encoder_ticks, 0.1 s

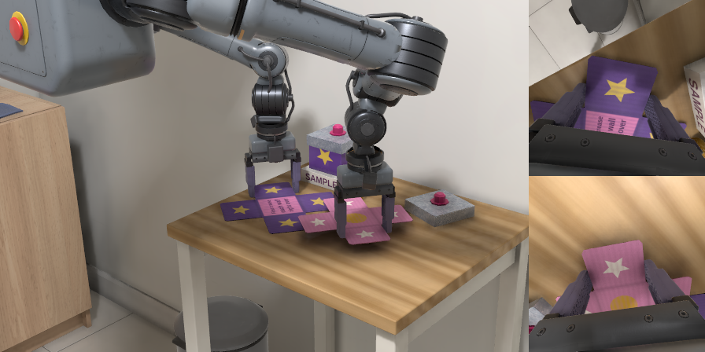R joints 66 39 -95 88 -68 -18 80, 458 -224 38, 0 0 -100, -84 55 0, 79. L joints 68 12 -100 62 -67 -12 17, 511 82 14, 0 0 -100, 84 -54 0, 88. Torso joints 507. Base. Camera -596 -1114 708, 62 69 -38, 73 -68 -4
2795,2490,963,3054,1271,1841,2961,79,2818,2184,905,2756,1291,1908,2240,88,507,0,0,2048

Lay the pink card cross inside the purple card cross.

2800,2493,967,3061,1262,1843,2967,76,2817,2174,894,2790,1291,1895,2221,86,507,0,0,2048
